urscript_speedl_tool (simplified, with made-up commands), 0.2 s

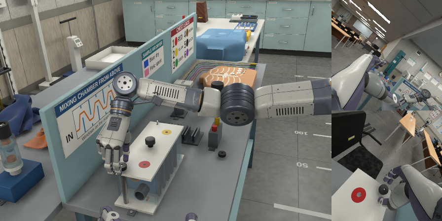R -147 523 713, -1 100 0, -31 0 -95, 44, tips 15 17 124, 23 76 125, 6 76 125, -10 40 66, -21 39 59. L -32 307 296, -25 3 97, 92 31 23, 96, tips 15 12 123, 21 -106 124, 4 -106 125, -13 -107 122, -28 -104 102. Base. Camera 674, -2 45 89, 100 4 0

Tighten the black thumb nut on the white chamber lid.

right: speedl(in_tool([0.000, 0.000, 0.000, 0.00, 0.00, -0.06]), a=5)
right: rq_move(138)
right: set_thumb([0.000, 0.000, 0.000])
right: set_index([0.000, 0.000, 0.000])
right: set_middle([0.000, 0.000, 0.000])
right: set_ring([0.000, 0.000, 0.000])
right: set_little([0.000, 0.000, 0.000])
left: speedl(in_tool([0.000, 0.000, 0.000, 0.00, 0.00, 0.00]), a=5)
left: rq_move(0)
left: set_thumb([0.000, 0.000, 0.000])
left: set_index([0.000, 0.000, 0.000])
left: set_middle([0.000, 0.000, 0.000])
left: set_ring([0.000, 0.000, 0.000])
left: set_little([0.000, 0.000, 0.000])
set_base([0.000, 0.000, 0.00])
